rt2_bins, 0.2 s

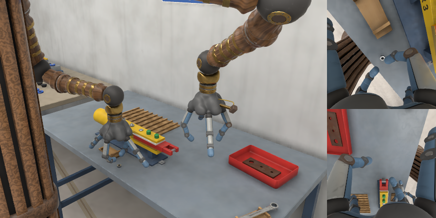R 488 -316 201, 0 0 -100, -71 70 0, 79, tips 0 -50 179, 144 0 160, 0 49 179, -144 0 160. L 321 10 42, 0 0 -100, 97 25 0, 28, tips 0 24 163, 146 0 157, 0 -24 163, -145 0 159. Base. Camera -339 -927 735, 65 65 -38, 71 -71 0

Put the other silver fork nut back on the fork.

0 128 128 128 128 128 128 151 128 128 128 128 128 128 128 128 128 128 128 128 128 128 125 128 128 128 218 128 128 128 128 128 128 128 128 128 128 128 128 128 128 128
